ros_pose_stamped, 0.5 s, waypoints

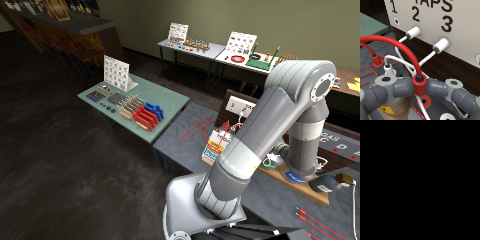R 345 -390 1057, 90 -2 -44, -7 -99 -9, 11, tips 0 -18 157, 30 94 177, 0 16 159, -30 107 171. Base. Camera 15 141 1669, 62 -12 -77, -19 -98 0
pose: {position: {x: 0.3451, y: -0.3904, z: 1.0567}, orientation: {x: -0.845, y: 0.052, z: -0.531, w: 0.019}}
gripper: {position: 0.0113}
thumb: {thumb_x: 0.0000, thumb_y: -0.0181, thumb_z: 0.1565}
index: {index_x: 0.0303, index_y: 0.0937, index_z: 0.1767}
middle: {middle_x: 0.0000, middle_y: 0.0165, middle_z: 0.1590}
ring: {ring_x: -0.0303, ring_y: 0.1072, ring_z: 0.1708}
base: {forward: 0.0000, left: 0.0000, turn_left: 0.000}

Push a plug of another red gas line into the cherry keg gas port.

pose: {position: {x: 0.3522, y: -0.3981, z: 1.0425}, orientation: {x: -0.836, y: 0.078, z: -0.543, w: 0.011}}
gripper: {position: 0.0000}
thumb: {thumb_x: 0.0000, thumb_y: -0.0132, thumb_z: 0.1546}
index: {index_x: 0.0303, index_y: 0.0922, index_z: 0.1772}
middle: {middle_x: 0.0000, middle_y: 0.0060, middle_z: 0.1541}
ring: {ring_x: -0.0303, ring_y: 0.1062, ring_z: 0.1718}
